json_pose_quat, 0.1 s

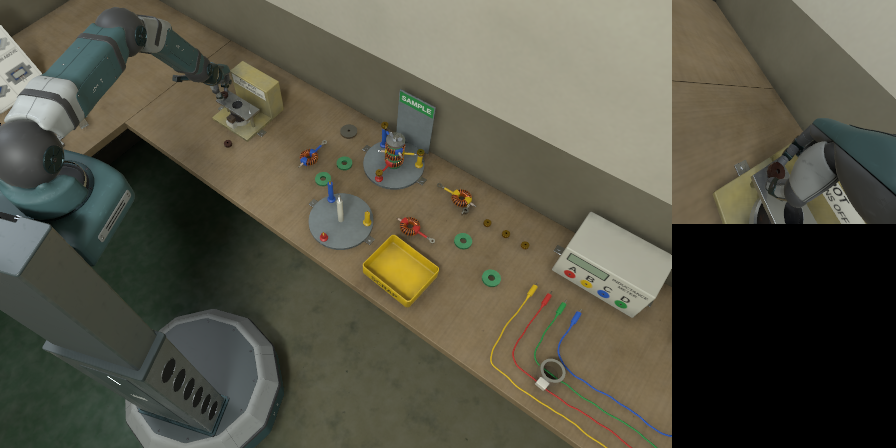R 730 48 89, 0 1 -100, 100 4 0, 11, tips 16 28 123, 16 62 125, 6 45 63. Base. Camera -320 -703 1279, 49 19 -85, 29 -95 -5
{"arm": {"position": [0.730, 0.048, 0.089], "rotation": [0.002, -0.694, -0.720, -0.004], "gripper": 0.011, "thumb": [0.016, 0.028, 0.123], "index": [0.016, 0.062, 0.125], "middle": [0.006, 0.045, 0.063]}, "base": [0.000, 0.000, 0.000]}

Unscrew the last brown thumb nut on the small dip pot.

{"arm": {"position": [0.729, 0.049, 0.089], "rotation": [-0.032, -0.644, -0.764, 0.028], "gripper": 0.000, "thumb": [0.016, 0.042, 0.119], "index": [0.018, 0.045, 0.119]}}
